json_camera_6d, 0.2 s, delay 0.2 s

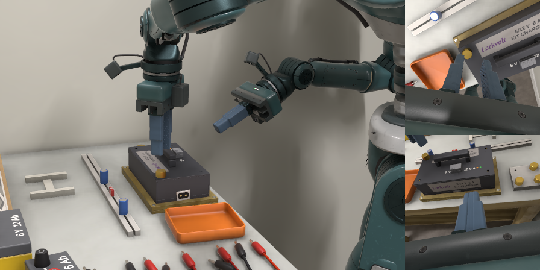R 38 -19 1230, -79 55 -27, -48 -29 83, 0. L -74 18 1050, -3 95 31, 30 -29 91, 26. Base. Camera 451, 3 -95 -30
{"right": {"position": [0.038, -0.019, 1.230], "rotation": [-0.381, -0.782, -0.493, -0.480, -0.288, 0.829], "gripper": 0.000}, "left": {"position": [-0.074, 0.018, 1.050], "rotation": [-0.953, -0.121, 0.278, 0.302, -0.289, 0.908], "gripper": 0.026}, "base": [0.000, 0.000, 0.000]}

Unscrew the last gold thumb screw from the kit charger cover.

{"right": {"position": [0.038, -0.019, 1.230], "rotation": [-0.382, -0.782, -0.493, -0.479, -0.288, 0.829], "gripper": 0.000}, "left": {"position": [-0.072, 0.042, 1.049], "rotation": [-0.531, -0.280, 0.800, 0.847, -0.141, 0.512], "gripper": 0.026}, "base": [0.000, 0.000, 0.000]}
